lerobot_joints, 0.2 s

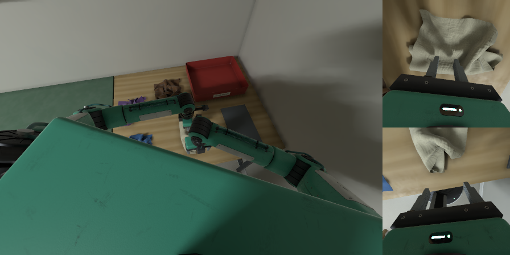R joints 40 10 -82 107 41 -101 60, 351 63 107, 0 -1 -100, 49 -87 1, 83. L joints 34 35 -64 100 45 -83 -15, 492 157 43, 3 -5 -100, -94 -33 -1, 36. Torso joints 788. Base. Head 18 62. Camera 116 21 780, 44 14 -88, 31 -95 0
{"right_j1.pos": 39.8, "right_j2.pos": 10.4, "right_j3.pos": -82.1, "right_j4.pos": 107.4, "right_j5.pos": 41.3, "right_j6.pos": -100.7, "right_j7.pos": 59.6, "right_grip.pos": 75, "left_j1.pos": 33.8, "left_j2.pos": 34.8, "left_j3.pos": -64.3, "left_j4.pos": 99.9, "left_j5.pos": 45.3, "left_j6.pos": -82.9, "left_j7.pos": -14.6, "left_grip.pos": 33, "t1.pos": 788.2, "forward.pos": 0.0, "left.pos": 0.0, "turn_left.pos": 0.0, "pan.pos": 18.0, "tilt.pos": 62.0}

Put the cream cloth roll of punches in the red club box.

{"right_j1.pos": 39.7, "right_j2.pos": 10.0, "right_j3.pos": -82.0, "right_j4.pos": 106.5, "right_j5.pos": 41.1, "right_j6.pos": -100.3, "right_j7.pos": 59.7, "right_grip.pos": 75, "left_j1.pos": 35.9, "left_j2.pos": 35.3, "left_j3.pos": -65.6, "left_j4.pos": 99.9, "left_j5.pos": 47.4, "left_j6.pos": -83.3, "left_j7.pos": -22.0, "left_grip.pos": 33, "t1.pos": 788.3, "forward.pos": 0.0, "left.pos": 0.0, "turn_left.pos": 0.0, "pan.pos": 17.9, "tilt.pos": 62.0}
